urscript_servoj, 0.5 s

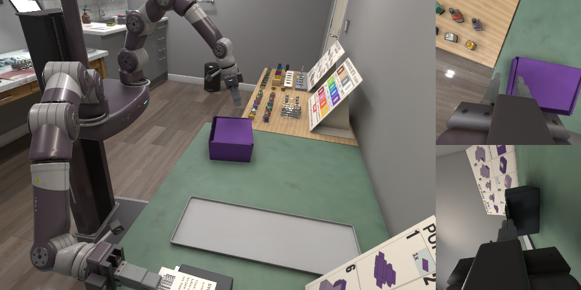R joints 69 65 30 49 -68 -73 122, 458 -669 78, 99 -11 -3, -3 0 -100, 0. L joints -9 19 21 93 -9 28 22, 535 132 146, 34 3 -94, 10 -100 1, 36. Torso joints 645. Base. Camera 606 -964 574, -11 85 -51, 99 16 5
servoj([1.2025, 1.1394, 0.5240, 0.8527, -1.1838, -1.2741, 2.1349]) # right
rq_move(254) # right
servoj([-0.1506, 0.3351, 0.3658, 1.6239, -0.1652, 0.4817, 0.3843]) # left
rq_move(158) # left
set_torso([0.645])
set_base([0.000, 0.000, 0.0000])

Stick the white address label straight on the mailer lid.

servoj([1.2133, 0.8551, 0.6367, 1.0859, -1.1982, -1.3007, 2.0786]) # right
rq_move(255) # right
servoj([-0.1499, 0.3356, 0.3657, 1.6236, -0.1641, 0.4817, 0.3827]) # left
set_base([0.000, 0.000, -0.0002])
